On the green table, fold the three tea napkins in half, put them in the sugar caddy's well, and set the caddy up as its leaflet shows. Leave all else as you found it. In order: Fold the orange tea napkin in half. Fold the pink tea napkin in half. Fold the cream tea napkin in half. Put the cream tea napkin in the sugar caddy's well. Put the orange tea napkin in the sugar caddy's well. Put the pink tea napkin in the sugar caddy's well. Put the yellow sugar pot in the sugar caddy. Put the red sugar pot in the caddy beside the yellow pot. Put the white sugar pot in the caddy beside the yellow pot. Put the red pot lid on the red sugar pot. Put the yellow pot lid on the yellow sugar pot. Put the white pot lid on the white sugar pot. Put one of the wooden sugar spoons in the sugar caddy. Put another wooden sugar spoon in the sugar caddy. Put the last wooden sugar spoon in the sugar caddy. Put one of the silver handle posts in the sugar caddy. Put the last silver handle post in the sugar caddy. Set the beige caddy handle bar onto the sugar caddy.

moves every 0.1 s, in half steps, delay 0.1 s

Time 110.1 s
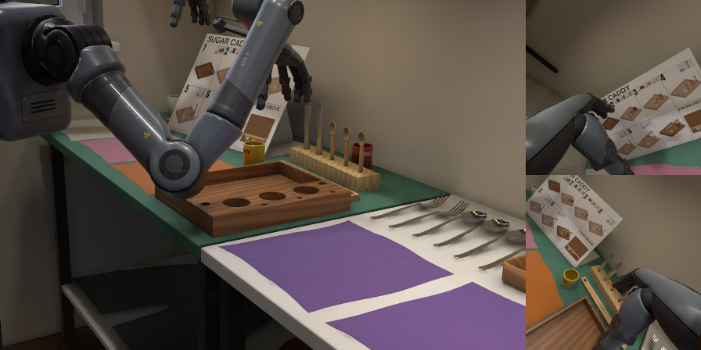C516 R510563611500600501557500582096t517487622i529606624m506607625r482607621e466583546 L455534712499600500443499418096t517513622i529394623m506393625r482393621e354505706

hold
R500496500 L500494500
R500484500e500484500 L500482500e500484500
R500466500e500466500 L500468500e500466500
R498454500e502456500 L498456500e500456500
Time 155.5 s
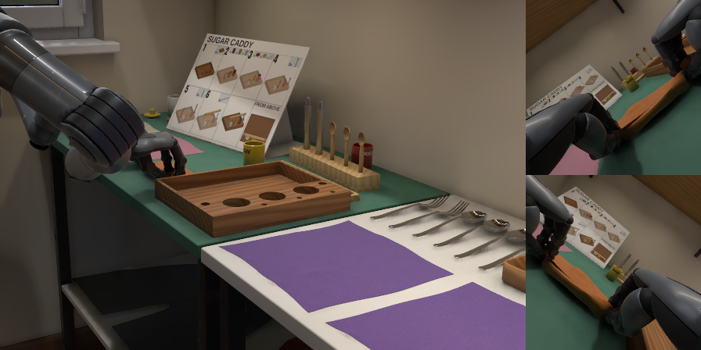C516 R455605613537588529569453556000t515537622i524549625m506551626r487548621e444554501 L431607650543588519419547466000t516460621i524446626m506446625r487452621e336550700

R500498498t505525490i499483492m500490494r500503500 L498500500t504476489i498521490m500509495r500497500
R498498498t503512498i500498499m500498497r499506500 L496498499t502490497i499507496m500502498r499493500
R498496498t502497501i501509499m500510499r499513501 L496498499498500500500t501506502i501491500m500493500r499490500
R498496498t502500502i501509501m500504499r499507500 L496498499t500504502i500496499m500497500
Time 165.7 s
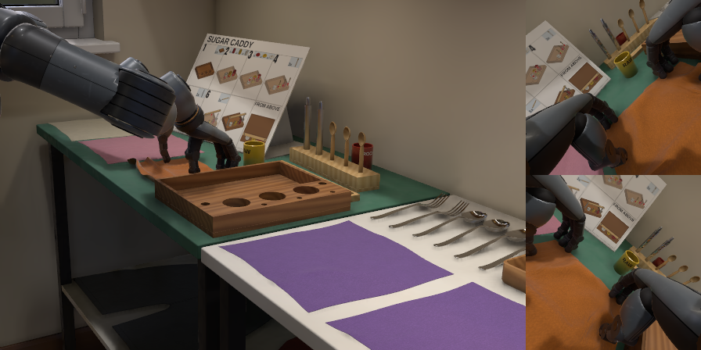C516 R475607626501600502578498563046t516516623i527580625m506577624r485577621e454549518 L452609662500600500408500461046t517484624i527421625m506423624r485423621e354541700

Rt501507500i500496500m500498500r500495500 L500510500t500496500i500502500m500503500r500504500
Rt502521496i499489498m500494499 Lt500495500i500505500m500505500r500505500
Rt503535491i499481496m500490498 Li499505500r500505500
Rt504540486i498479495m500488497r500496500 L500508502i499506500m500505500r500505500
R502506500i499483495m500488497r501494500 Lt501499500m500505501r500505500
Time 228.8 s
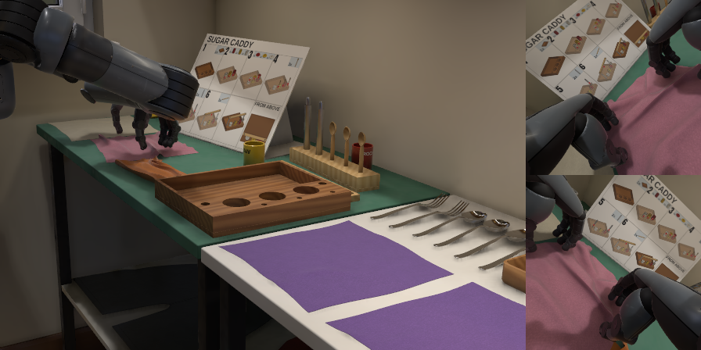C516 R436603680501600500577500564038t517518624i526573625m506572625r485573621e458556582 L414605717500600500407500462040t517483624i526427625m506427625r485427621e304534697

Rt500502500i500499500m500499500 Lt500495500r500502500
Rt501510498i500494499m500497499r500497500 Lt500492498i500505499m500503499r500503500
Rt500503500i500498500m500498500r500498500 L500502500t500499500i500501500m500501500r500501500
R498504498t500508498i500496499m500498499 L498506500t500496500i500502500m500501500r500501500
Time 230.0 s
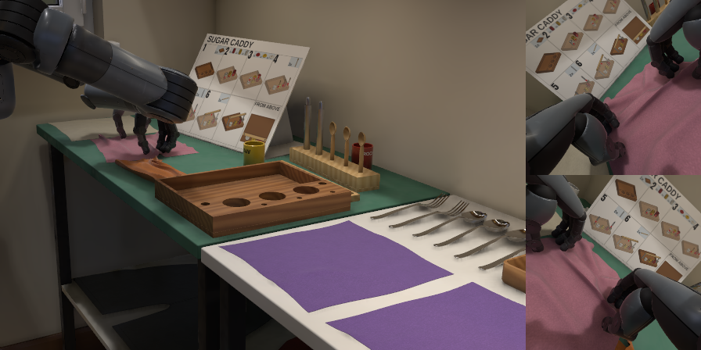C516 R436607680501600500577500564025t517526623i525567625m506568625r486568621e457557582 L414609717500600500407500463027t517475624i525432624m506432624r485431621e305536697

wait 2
R500502500 L500502500
R500506500 L500506500
R500506500 L500506500
R500506500 L500506500
R500506498 L498506500
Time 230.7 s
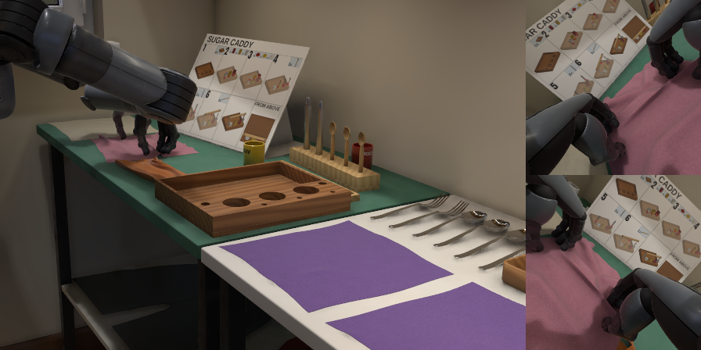C516 R436607680501600500577499564025t517526623i525567625m506568625r486568621e457558582 L414609717500600500407500463027t517475624i525432624m506432624r485431621e305536697

Ri500501500 L498508500
hold
Lt499500499
R500506500m500499500
Rt500500501
hold
Rm500499499 Lt500499500r500503500
Rt500499500 Lt501493499i500503499m500502499r501506500
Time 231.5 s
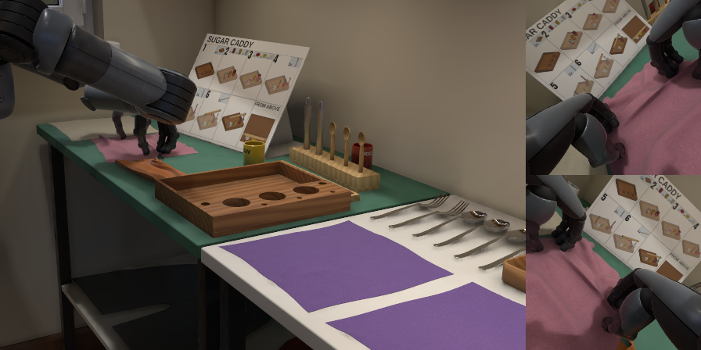C516 R436607680501600500577499564024t517527624i525567625m506567625r486568621e457558582 L414610716500600500407500462027t517475623i525432624m506432624r485431621e305536697

Lt501487497i499507498m500503499
Rm500501501 L500508500t501485497i499508498m500504499
hold
L500506500t501491497i500505499m500504499r500502500
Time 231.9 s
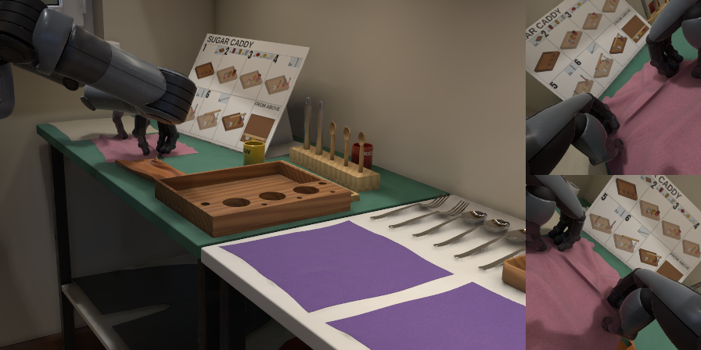C516 R436607680501600500577499564024t517527624i525568625m506567624r486568621e457558582 L414610716500600500407500463014t517466621i525437623m506435623r486436621e305536697

L494506499t501494498i500505499r500503500
Rt500498500 L492508497t500495499i500505499m500503500
L492508497i500505499m500503500r500502500
L492508497t500497500i500505499r500502500
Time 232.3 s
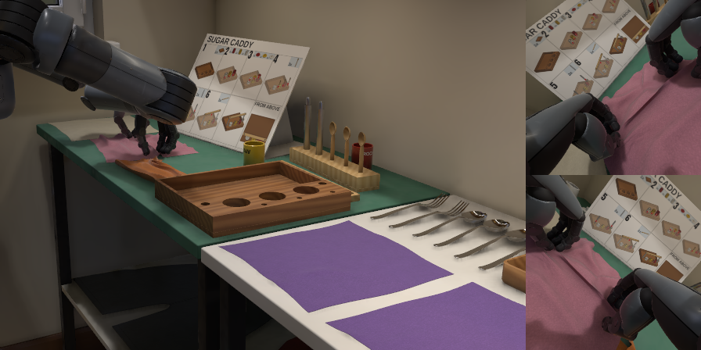C516 R436607680500600500577500564024t517526623i525567625m506567625r486568621e457558582 L414610716500600500407500463002t518457619i525440622m506438623r486439621e305537697

L491508496i499506499m500503500r500502500
Rm500501500 L490510498t500497499i499506499r500503500
L490510498t500497499i499507499m500503500
L490510498t500497499r500503500
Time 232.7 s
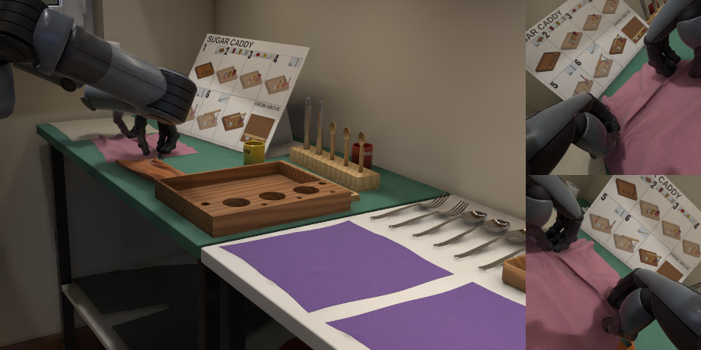C516 R436607680501600500577499564025t517526623i525567625m506567625r486568621e457558582 L413610716501600500407501463000t518455619i525441623m506441623r486442621e303537697

R500506498500500500500 L490510498t500497499i499508498m500503499
Rt500499501 L490512498r500502500
L488510498t501496499i499507498m500502500
Rt500498501 Lr500501500
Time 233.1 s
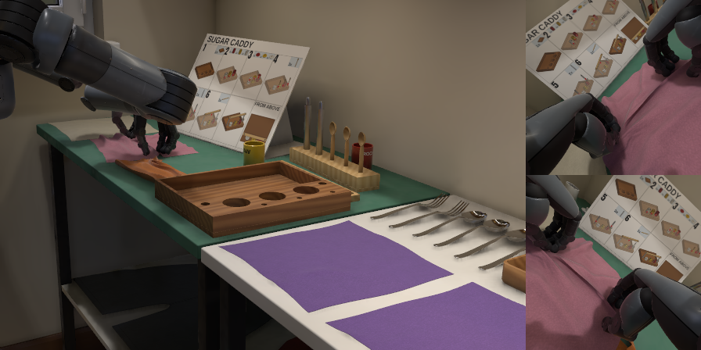C516 R436607680501600501577499564025t517526623i525567625m506568625r486568621e457558581 L412610715501600500407501463000t518454619i524443623m506444622r487444621e302536696

Li499508498m500502500r500501500
Lt501496499r500502500
Lm500502499
Lt501495498i499509497
Rt499497500 Lm500502499r500501500
hold
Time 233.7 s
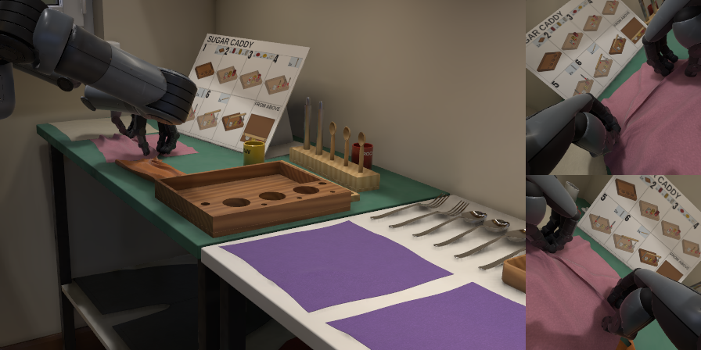C516 R436607680500600501577499564025t517526623i525568625m506568625r486568621e457558581 L411610715501600500407501463000t518453619i524443624m506446623r487447621e302536696

Lt501495498
Lm500502500
R500506500 L494510499
L494506499
L496500499t501494498m500502499r500501500
L498492500
L500484500m500502499
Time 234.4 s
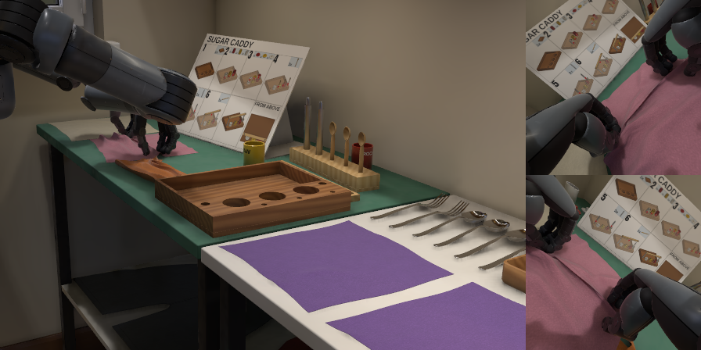C516 R436607680501600501577499564025t517526623i525567625m506568625r486568621e457558581 L410610715500600500407500462000t517453620i524444624m506446623r487448621e301536696

L502480500i499508497
Rm500499500 L502484500m500503499
L500490502t500510504i500498501m500498502r500501500
L500494502t500506504i500503501m500502502r500504500
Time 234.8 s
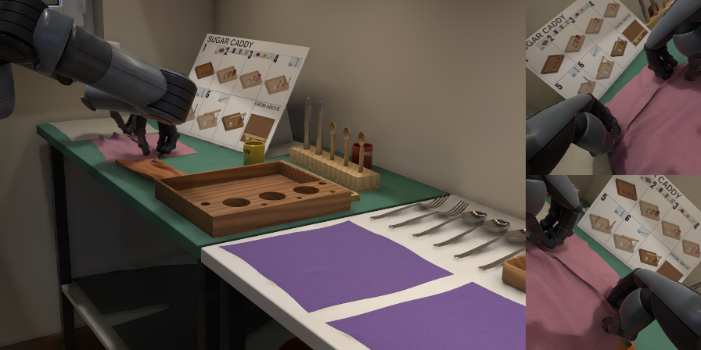C516 R436607680501600501577499564025t517526623i525567625m506568625r486568621e457558581 L410606715500600500407500462000t517454620i524445624m506447623r487448621e301534697

L500498500t500504503m500503501
Lm500501500r500499500
R500500500m500501500 L500500500t501493498i500505498m500503499
Lt501486495i499509497m500505498
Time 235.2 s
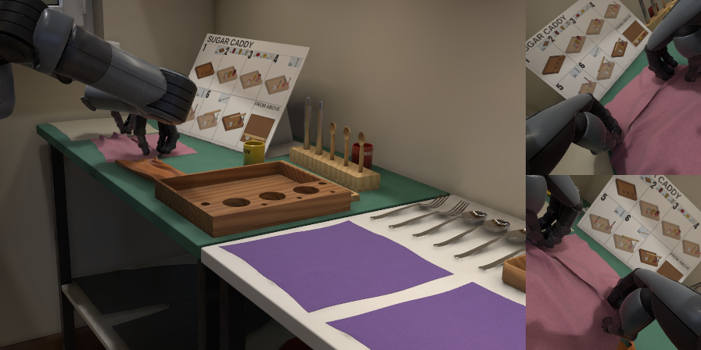C516 R436607680500600500577499564025t517526623i525567625m506567625r486568621e457558581 L410605715500600500407500462000t517459624i524447625m506448625r487451621e301534697

Rt500498501 Lt502482492i499511495m500506497
Rt500499501 Lt502483493
L500500500
Lt502488495i499508497m500503498
Rt500499500 Lt501496499i500503499m500501500
R500500500 Lt500500499i500501499m500500501
R500498500 Li500501499
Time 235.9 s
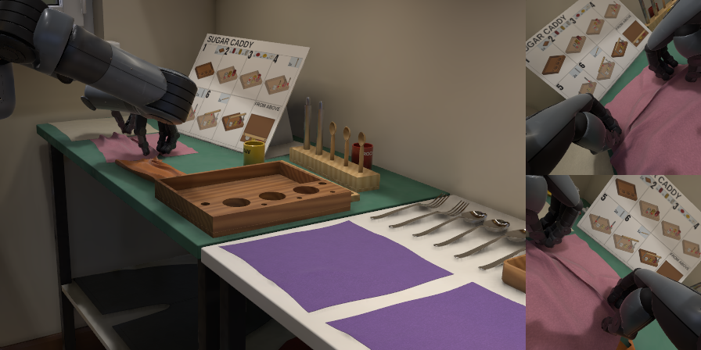C516 R436607680500600500577499564026t517525624i525568625m506568625r486568621e457558581 L410605715500600500407500463000t516457623i524447625m506449624r487449621e301534697

R500492500t500499499 L500498500t500501500i500499500m500499500r500498500
R500488500i500501500m500501500r500501500 Lt500503500i500498500m500497499r500497500
R502486500 L500496500t500510501i501492501m500490501r499492500
R500486500 L500496500t500505500i500497500m500495500r500496500
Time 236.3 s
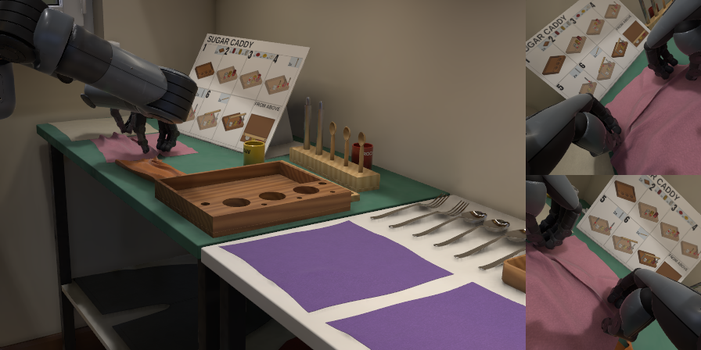C516 R436606680500600500577499564027t517525623i525568625m506568625r486568621e457557582 L411605715500600500407500462000t516460623i524445625m506447624r487446621e301534697

R498486498497500504500 L498496498499500504500t500508500i501493500m500493500r499493500
R494488497495500507500 L497496495496500509500t500503501i500498500m500498500r500497500
R493490495490500512500t500501500 L495496493493500515500t500507501i501493500m500492500r499492500
R491492494485500518500m500499500r500499500 L493496493492500521500t501502501i500498500m500497500r500497500
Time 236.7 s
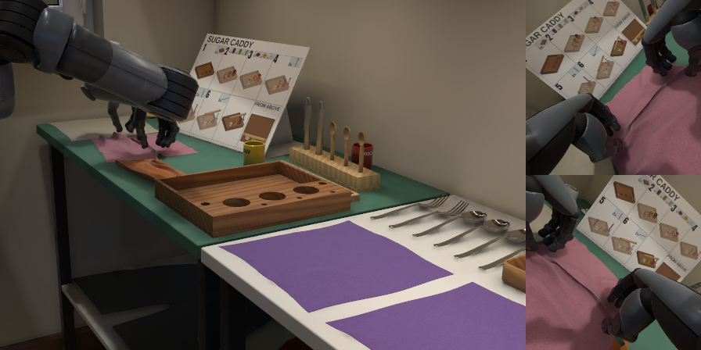C516 R436603680497600498577504564028t516524623i525568625m506569625r485569621e458556582 L410604715495600498407494463013t516468623i525439625m506440625r486439621e302532697

R491498494485500518500t501504500i500498500 L491500492492500523500t501506500i501494500m500493500r499493500
R491502494487500514500t500501500i500499500 L493504493492500519500m500496500
R494510497492500509500 L497510495
R498518500i500501500 L498518498499500504500
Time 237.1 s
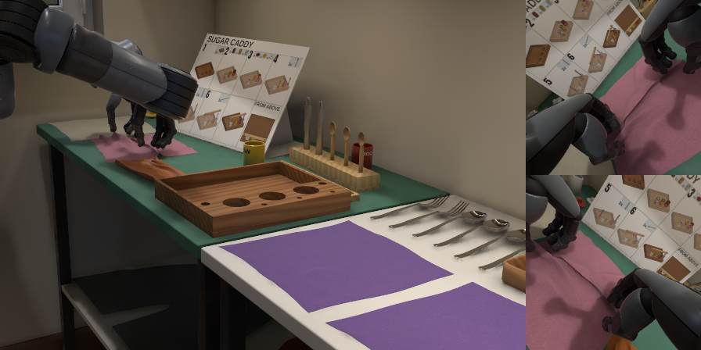C516 R433603678485598488576519563024t517527623i525567625m506568625r486568621e457556583 L408605713481598492409479463025t517474624i525433625m506433625r486432621e307530698

R500518500 L500518498
R500512500 L500512500
hold
hold
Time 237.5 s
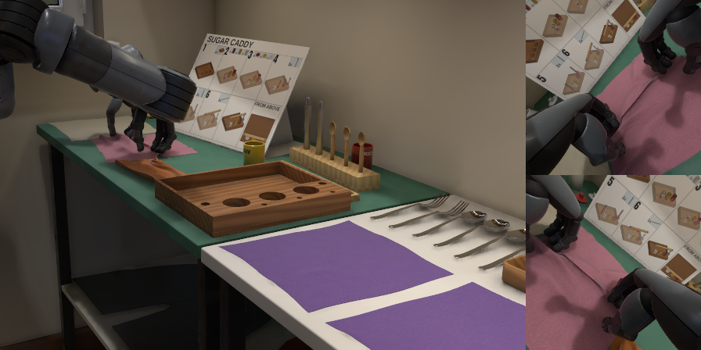C516 R433606678484598487575520563025t517526623i525568625m506568625r486568621e457557583 L408608713480598492410478463026t517475624i525432625m506432625r485431621e308531698

hold
R500502498
L500502500
R500504500 L500504500
L498504500
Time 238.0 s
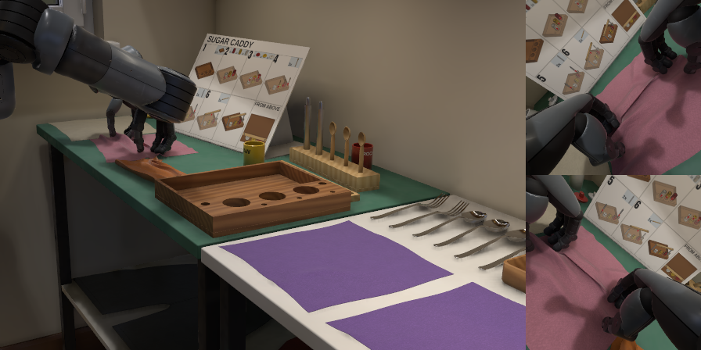C516 R433606678484598487575520563025t517526623i525568625m506568625r486568621e456557583 L408608713480598492409479463026t517475624i525432625m506432625r485431621e308532698

R498502500 L498504500
R498502500 L498504500
R498504500
L498506500
hold
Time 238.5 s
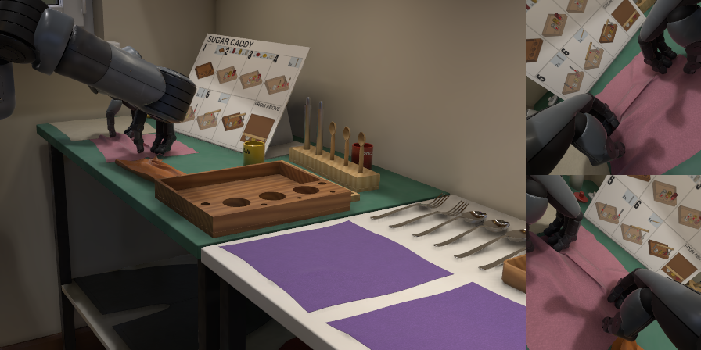C516 R433606678485598488575520563025t517526623i525568625m506568625r486568621e456558583 L408608713480598493409479463026t517475624i525432625m506432625r485431621e308532698

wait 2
R498504498i500499500 L496504499
R494502497 L494504497
R491502494 L492504497
R485502491 L489504494
R483502491 L487504492
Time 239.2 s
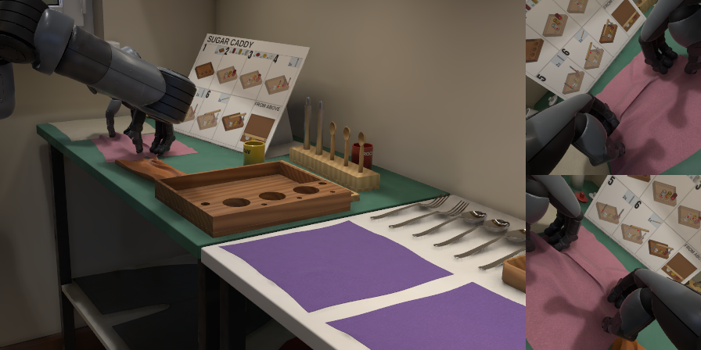C516 R432606678485598488575520563026t517526623i525569625m506568625r486568621e456558583 L407608713481598493409479463027t517475624i526431625m506432625r485431621e307532698

R483500491 L487504492i500502500
R484500489 L487502494i500503499
R485500491 L487502492
R485500491 L487502492i500503499
